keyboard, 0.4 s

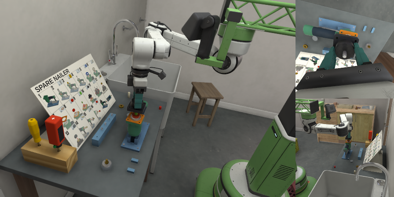R 4 426 665, 0 100 0, 14 0 -99, 51. Base. Camera 657, 6 52 85, 99 -11 0

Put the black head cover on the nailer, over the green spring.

> d1 f26 s5 e1 x11
